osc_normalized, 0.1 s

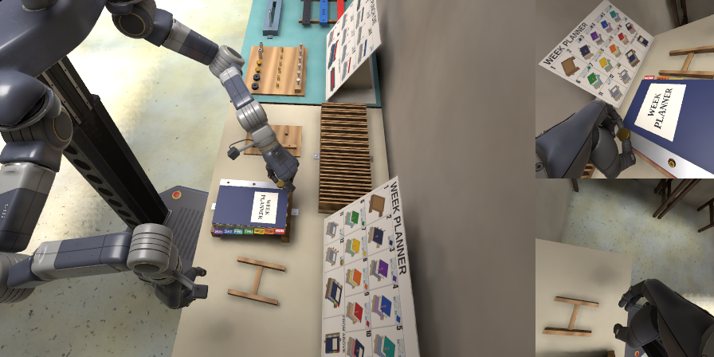R 444 -365 186, 20 54 -82, -28 -77 -57, 29, tips 14 25 124, 23 68 126, 7 69 125, -10 40 66, -22 39 59. L 544 -7 88, 0 0 -100, -89 46 0, 9, tips 18 -31 106, 18 -63 108, 7 -45 63, -10 -43 56, -22 -42 51. Base. Camera 694 -528 956, -19 52 -84, 96 28 -5

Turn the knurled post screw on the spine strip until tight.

[0.000, 0.000, 0.000, 0.000, 0.000, 0.000, 0.40, 0.000, 0.000, 0.000, 0.000, 0.000, 0.000, 0.000, 0.000, 0.000, 0.000, 0.000, 0.000, 0.000, 0.000, 0.000, 0.000, 0.000, 0.000, 0.002, -0.001, -0.261, 1.00, 0.000, 0.000, 0.000, 0.000, 0.000, 0.000, 0.000, 0.000, 0.000, 0.000, 0.000, 0.000, 0.000, 0.000, 0.000, 0.000, 0.000, 0.000]
